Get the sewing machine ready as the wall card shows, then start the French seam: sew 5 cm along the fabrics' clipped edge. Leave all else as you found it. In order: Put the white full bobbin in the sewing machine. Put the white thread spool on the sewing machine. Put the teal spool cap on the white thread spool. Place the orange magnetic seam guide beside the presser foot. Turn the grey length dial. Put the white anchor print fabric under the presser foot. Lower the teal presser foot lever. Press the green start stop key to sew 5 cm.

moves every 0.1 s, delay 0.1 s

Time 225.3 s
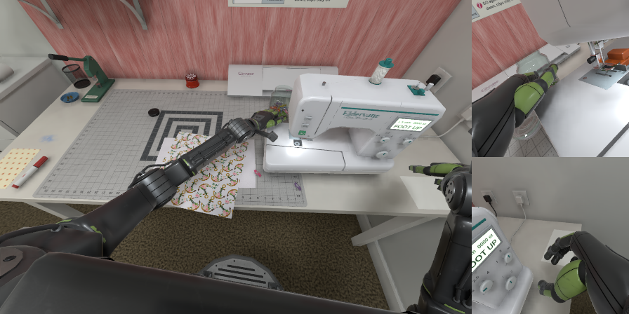C553 R619597314503574567600500496036t515521624i524573625m506572625r490540566l478540559e593619232 L534632385540588525460541418000t564404580i522420604m505416611r487422606l468431591e447604302 E508553

hold
Li501505499
hold
hold
L503499492
L503499490
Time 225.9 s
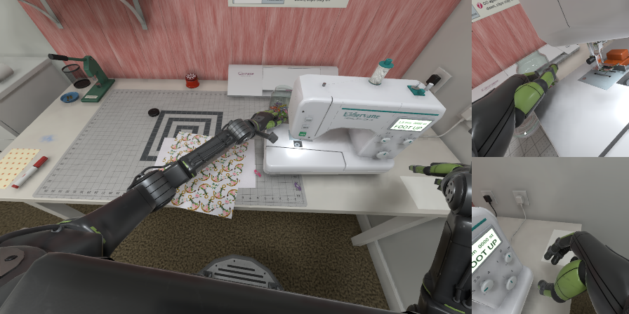C553 R619597314503574567600500496036t515521624i524573625m506572625r490540566l478540559e593619232 L534632384540588525460541418000t564404580i523420605m505416611r487422606l468431591e447605302 E508553

L504499487
L505498485
L505498485
L503498487
L503498488i501504499
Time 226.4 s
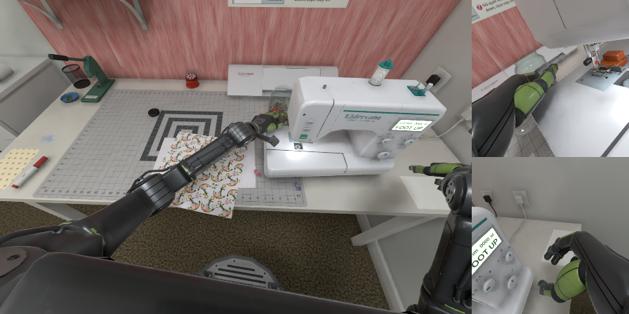C553 R619597314503574567600500496036t515521624i524573625m506572625r490540566l478540559e593619232 L534632380540588525460541418000t564404580i523421605m505416611r487422606l468431591e446607300 E508553

hold
L501497499
L498495505
L493486505i501503499
L486478503501500500500
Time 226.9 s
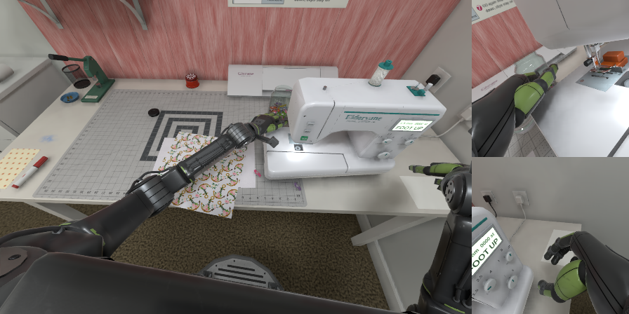C553 R619597314503574567600500496036t515521624i524573625m506572625r490540566l478540559e593619232 L534632380540588525460541418000t564404580i524423604m505416611r487422606l468431591e445607300 E508553

L473479499500497502500i500499500
L462483495499494504500i499496501
L457488492499492506500e470500495
L454490490499491507500
L453491489498491507500
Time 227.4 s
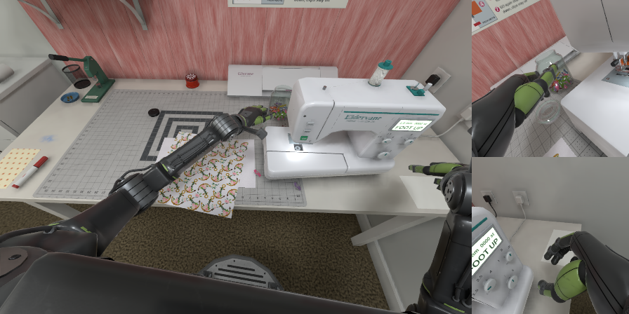C553 R619597314503574567600500496036t515521624i524573625m506572625r490540566l478540559e593619232 L518622379533590528464539415000t564404580i523421605m504416611r487422606l468431591e433606300 E508553

L453492490498491507500i500499500
L453492490498490507500
L453493490498490506500
L453493490498491506500
L452494490498491506500e471491491
